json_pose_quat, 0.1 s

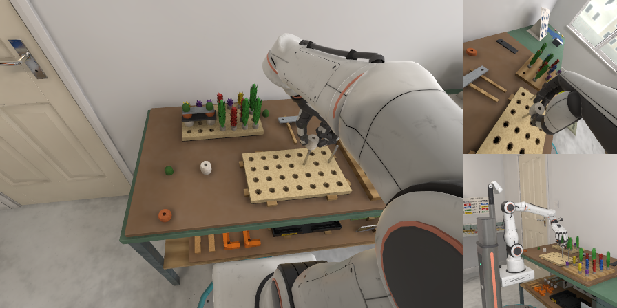R 448 -141 162, -1 0 -100, 0 -100 0, 25, tips 21 44 176, 34 91 178, 9 90 177, -14 60 79, -31 59 72. Base. Camera 18 148 629, 65 -7 -76, -10 -100 0
{"arm": {"position": [0.448, -0.141, 0.162], "rotation": [0.000, 1.000, 0.000, -0.004], "gripper": 0.025, "thumb": [0.021, 0.044, 0.176], "index": [0.034, 0.091, 0.178], "middle": [0.009, 0.090, 0.177], "ring": [-0.014, 0.060, 0.079], "little": [-0.031, 0.059, 0.072]}, "base": [0.000, 0.000, 0.000]}

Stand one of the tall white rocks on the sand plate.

{"arm": {"position": [0.445, -0.143, 0.157], "rotation": [0.000, 1.000, 0.000, -0.008], "gripper": 0.011, "thumb": [0.023, 0.061, 0.171], "index": [0.032, 0.081, 0.175], "middle": [0.009, 0.082, 0.175]}}
